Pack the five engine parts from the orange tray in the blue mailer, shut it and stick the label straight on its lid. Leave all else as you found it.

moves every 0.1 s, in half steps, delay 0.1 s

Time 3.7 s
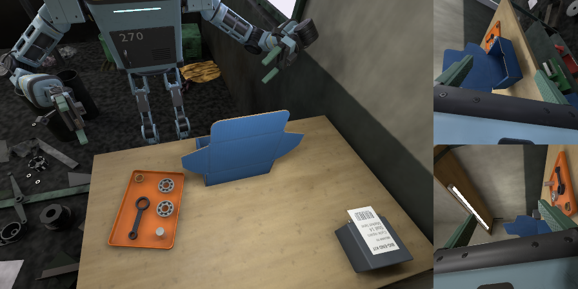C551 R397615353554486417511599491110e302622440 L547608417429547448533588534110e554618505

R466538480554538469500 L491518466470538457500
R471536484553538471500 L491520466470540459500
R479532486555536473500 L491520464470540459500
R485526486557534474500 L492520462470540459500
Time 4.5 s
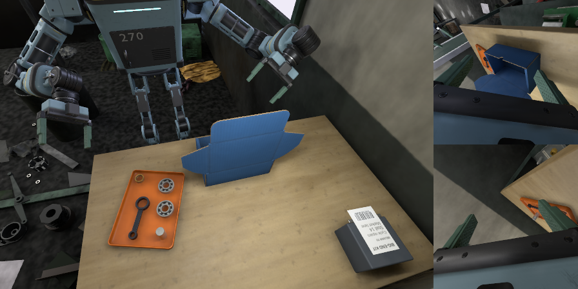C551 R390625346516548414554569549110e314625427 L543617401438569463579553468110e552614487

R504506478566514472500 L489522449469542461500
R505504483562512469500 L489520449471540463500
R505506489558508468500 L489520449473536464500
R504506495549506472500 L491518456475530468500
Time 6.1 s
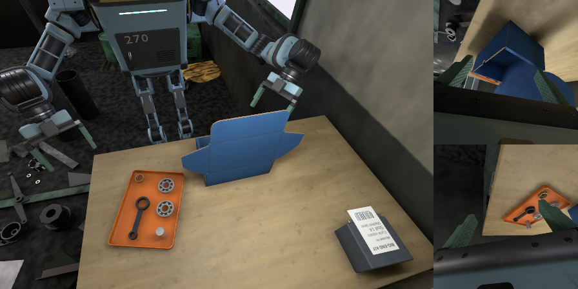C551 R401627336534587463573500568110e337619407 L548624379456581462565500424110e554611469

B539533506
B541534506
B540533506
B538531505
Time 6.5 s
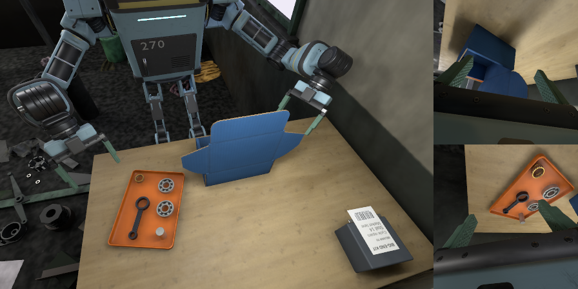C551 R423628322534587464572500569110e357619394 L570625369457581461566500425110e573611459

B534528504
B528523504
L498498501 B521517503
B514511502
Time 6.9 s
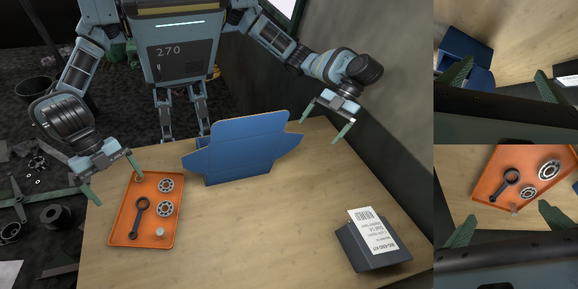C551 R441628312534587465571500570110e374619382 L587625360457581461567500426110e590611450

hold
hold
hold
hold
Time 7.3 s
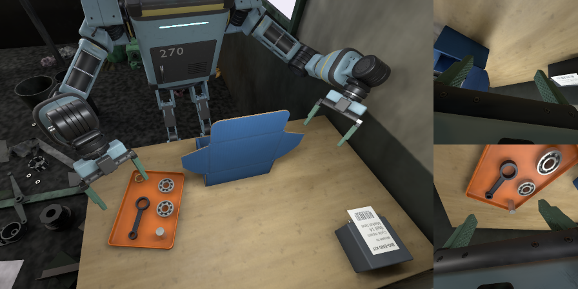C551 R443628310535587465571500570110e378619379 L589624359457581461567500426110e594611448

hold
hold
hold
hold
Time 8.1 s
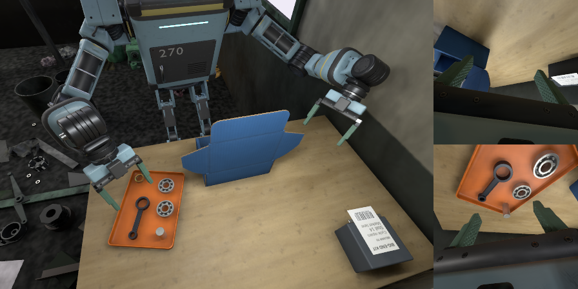C551 R450633310535588469566501575086e382620378 L589625359457582461568500426110e594611448

R562550500506480508500
R546534500503486505500
R523518500501492502500
R506506500
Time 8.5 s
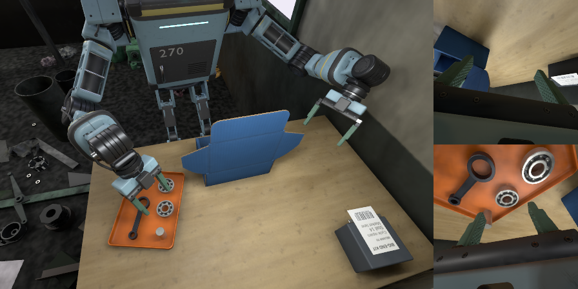C551 R462642310535591478555500584076e393620375 L589625359457582461568500426110e594611448

hold
hold
R507518498
R512538495
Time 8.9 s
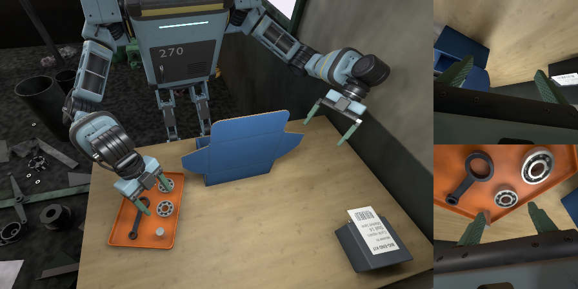C551 R462643310534591477555500584076e393620375 L589624359457581461568500426110e594611448

R514546495
R511540497
R507532498
R504524499
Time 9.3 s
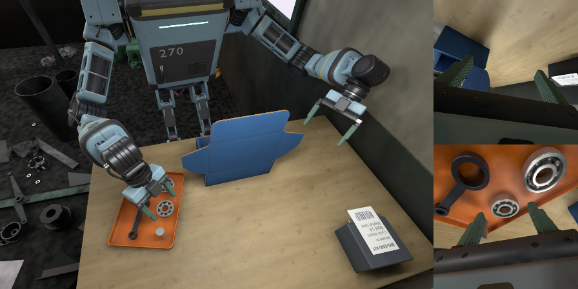C551 R465652309534591478555500584076e396623376 L589625359457581461568500426110e594611448

R502514501
hold
hold
R500498500500500500464
hold
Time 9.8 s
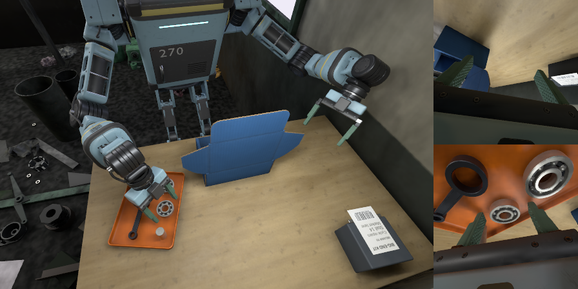C551 R465655309534591478555500584076e396624377 L589625359457581461568500426110e594611448

hold
hold
hold
hold
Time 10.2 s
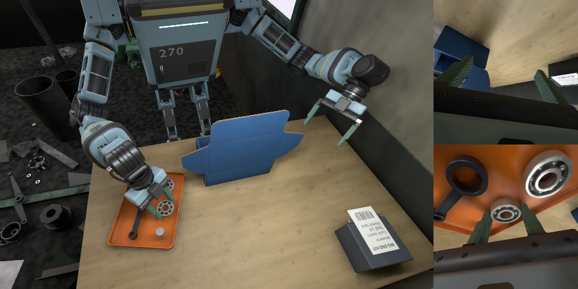C551 R465655309534591478555500584051e396624377 L589625359457581461568500426110e594611448

R500496500
R502472507500498500500
R507446519500494500500
R520438549501482498500
R530444579501470498500
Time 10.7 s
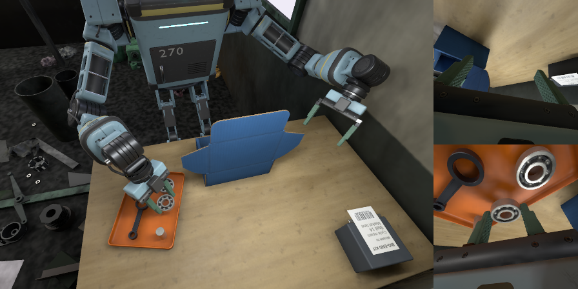C551 R467647312535591479551500586051e396623376 L589624359457581461568500426110e594611448

R537446593499468498500
R541448592501468498500
R553452589501468498500
R562456583501470498500
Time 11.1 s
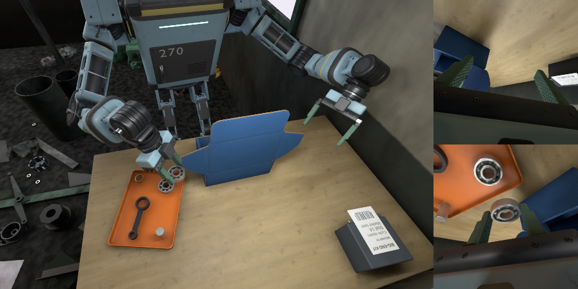C551 R475635332541590487530500596051e395623377 L589625359457581461568500426110e594611448

R577468575500470500500
R590478564500472500500
R599488554501472498500
R601492546501474498500
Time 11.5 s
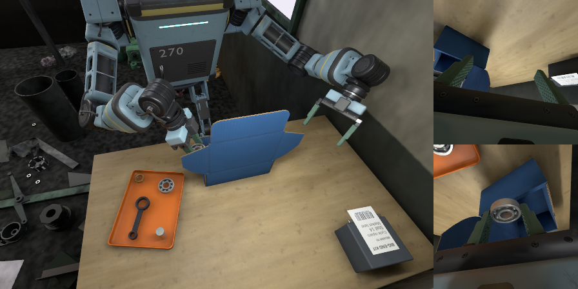C551 R495629349543590497505500600051e410621374 L589625359457582461568500426110e594611448

R602498542501474498500
R604500539501476498500
R605502535501476498500
R601504532500478500500
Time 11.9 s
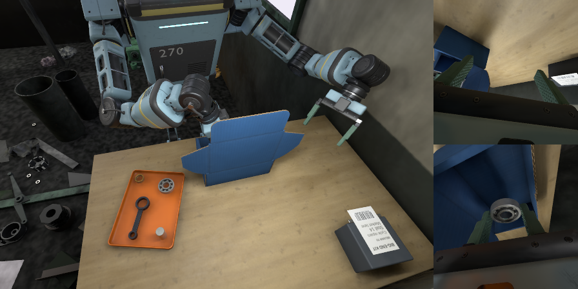C551 R515629357543590505488500599051e424618375 L589625359457582461568500426110e594611448

R584504527498482499500
R559502518499488498500
R531500508501494498500
hold
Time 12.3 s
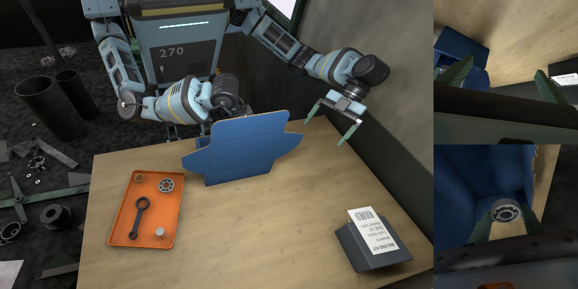C551 R531630363542590510476500597051e439613377 L589625359457581461568500426110e594611448

hold
hold
R499526502497500512500
R499554504494498523500
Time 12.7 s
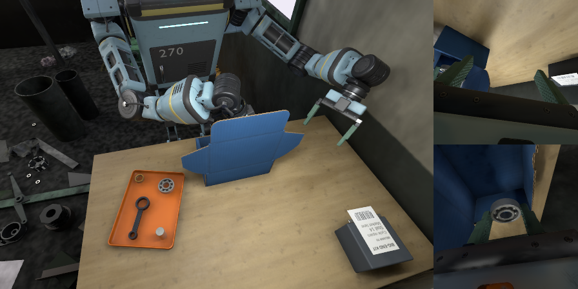C551 R531632363539591510476500597051e441612378 L589624359457581461568500426110e594611448

R500570506493498527500
R498574506493500525500
R499570504496500515500
R498560501498500506500
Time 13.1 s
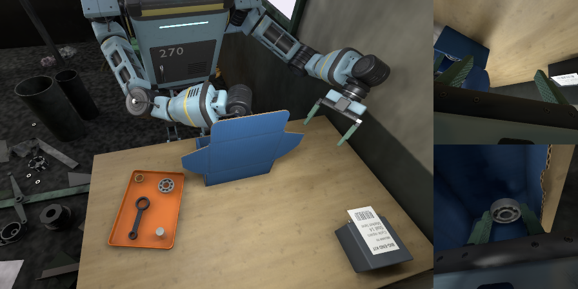C551 R531646364524597506475500597051e446612380 L589625359457581461568500426110e594611448

R498544499
R500528500
R499514502
hold
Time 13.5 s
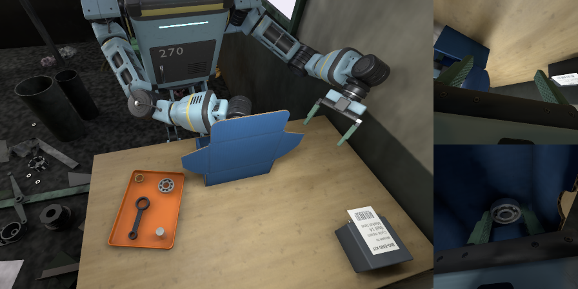C551 R531654364523597505475501597051e446616382 L589624359457581461568500426110e594611448

hold
hold
R500500500500500500500
hold
hold
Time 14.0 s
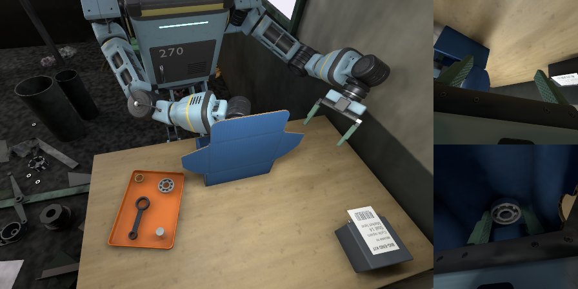C551 R531655364524597505475501597051e445616382 L589625359457581461568500426110e594611448

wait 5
R500500500500500500511
hold
hold
R500482500
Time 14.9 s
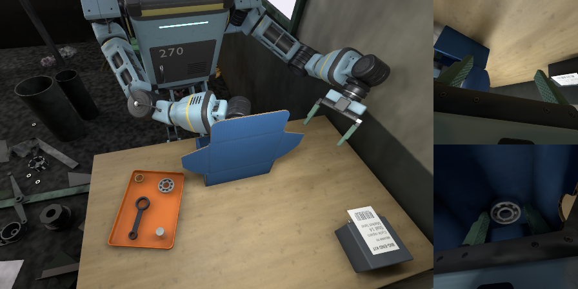C551 R531655364524597505475501597062e445616382 L589625359457581461568500426110e594611448

R500454500501500502500
R500428500504500495500
R501416502505500481500
R489418495505504474500
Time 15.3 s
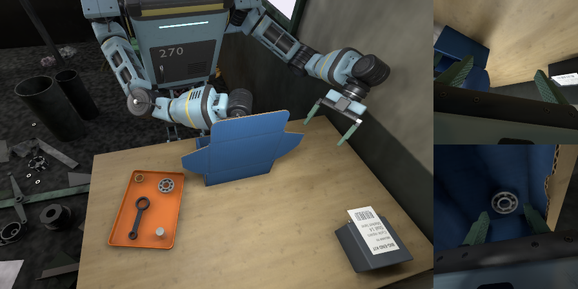C551 R531646364525597507475500597062e446613381 L589625359457581461568500426110e594611448

R473430486505512472500
R454456479503522480500
R435482472503532490500
R424498467501538498500
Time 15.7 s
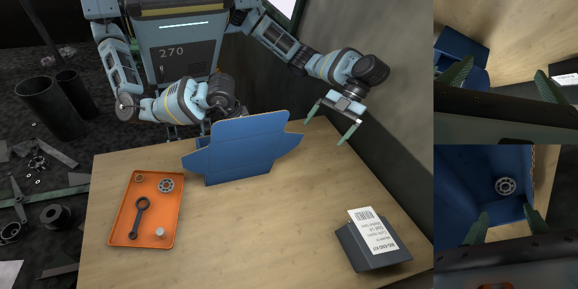C551 R525631361543590506484501599062e436616377 L589625359457581461568500426110e594611448

R420502466500538500500
R422500466501538502500
R422500466501538502500
R422502466500538500500
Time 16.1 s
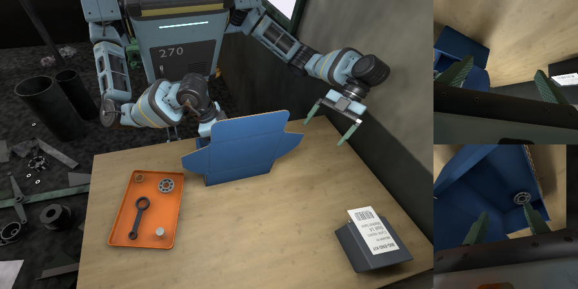C551 R506630353543590493517500599062e418622376 L589625359457581461568500426110e594611448

R421502464499538502500
R423502464499536502500
R423502463500538500500e442502501
R424504461502538501500e433490494
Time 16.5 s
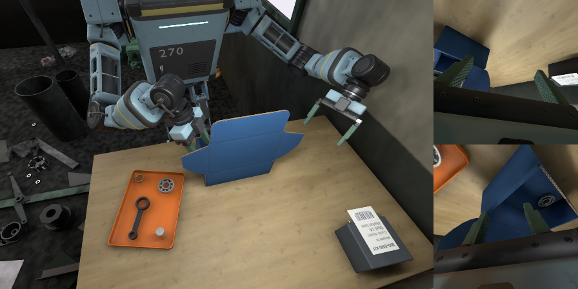C551 R491630346540590482541500591062e409625377 L589625359457581461568500426110e594611448

R424506459501538502500e438488498
R428512453499538502500
R432518446499538502500
R432524444501536502500
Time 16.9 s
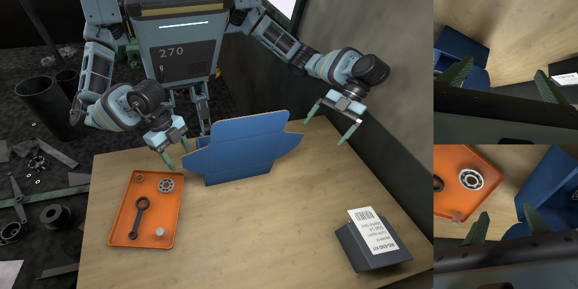C551 R475632336532590472566500575062e396623377 L589624359457581461568500426110e594611448

R428526445502536501500
R423528448500538500500
R419528453499538502500
R426524459501534502500
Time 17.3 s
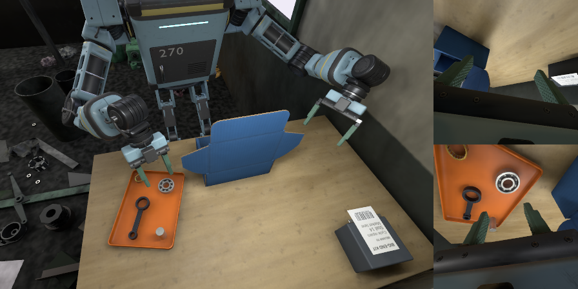C551 R459638324523591465584499554062e388624379 L589625359457581461568500426110e593611448

R438520469502528501500
R462512481500518500500
R483506493
hold
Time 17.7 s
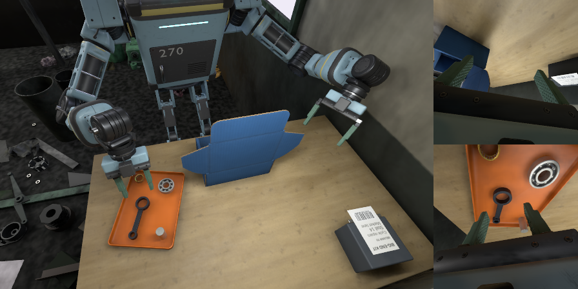C551 R446642317515591462594499535062e383625381 L589625359457581461568500426110e593611448

hold
hold
hold
R504520495500500500504
R505540489
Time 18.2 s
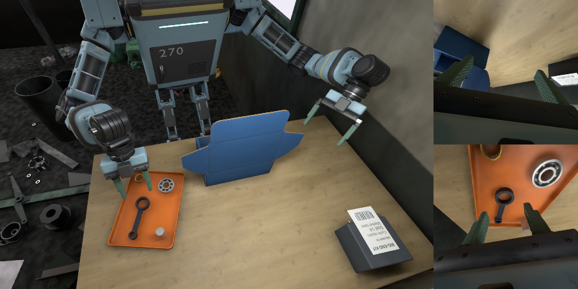C551 R446642317514591462594500534062e383625381 L589625359457581461568500426110e593611448

R503546488
R503542490
R502536494
R501526496
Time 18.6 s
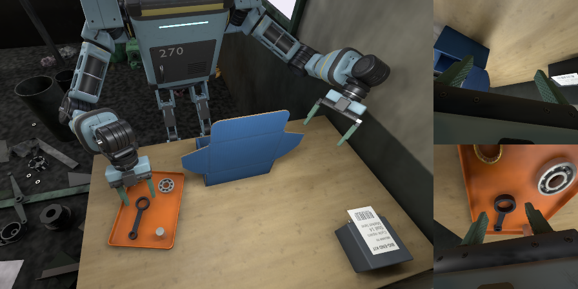C551 R446651314514591462594500534066e384627383 L589625359457581461568500426110e593611448

R501514498
hold
hold
R502500501500500500464
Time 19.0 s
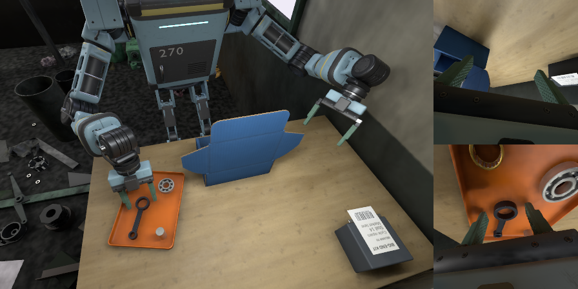C551 R447655314514591462594500534066e384628384 L589625359457581461568500426110e593611448

hold
R500500500
hold
hold
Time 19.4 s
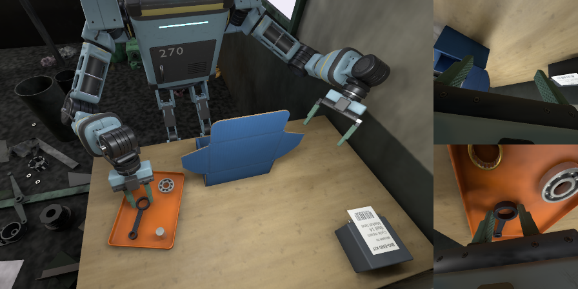C551 R447655314514591462594500534041e384629384 L589625359457581461568500426110e593611448

hold
R500496500
R505474505500496500500
R510454515498490499500
R522456535498480499500
R531468552500470500500
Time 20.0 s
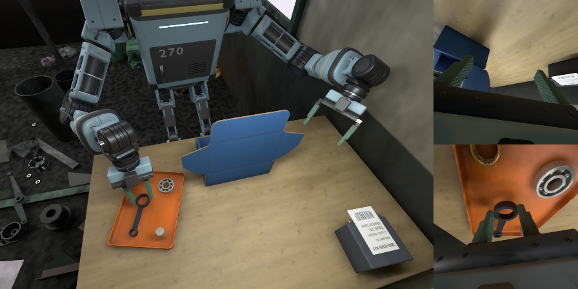C551 R448650315516591462593500538041e384627383 L589625359457581461568500426110e593611448

R533474561500464500500
R533474563498464499500
R531472562499464498500
R526470563501464498500e488492499
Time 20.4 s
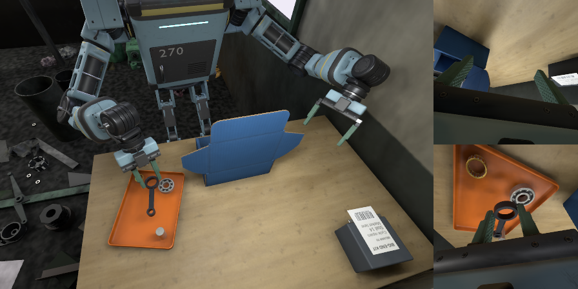C551 R454643328525591466580500559041e382627384 L589625359457581461568500426110e593611448

R524470565500464500500e488490497
R524470565500464500500
R529470562501464498500
R535472555501464498500
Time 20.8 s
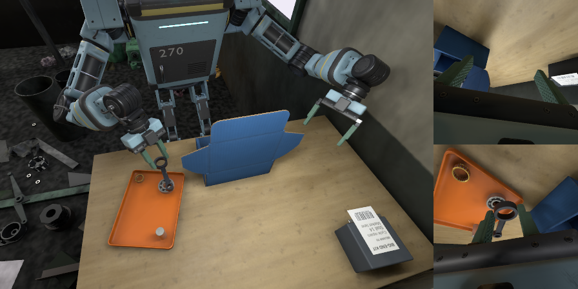C551 R460637342533591474561500579041e380626383 L589625359457581461568500426110e593611448

R546476546500464500500
R554480538500464500500
R565482528501466498500
R571486519501466498500
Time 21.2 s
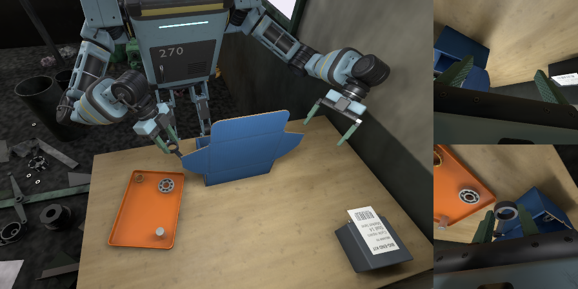C551 R469631353539591484537500593041e385624380 L589625359457581461568500426110e593611448

R579490513501464498500
R585492509499464498500
R593494502499464498500
R596494497500466500500
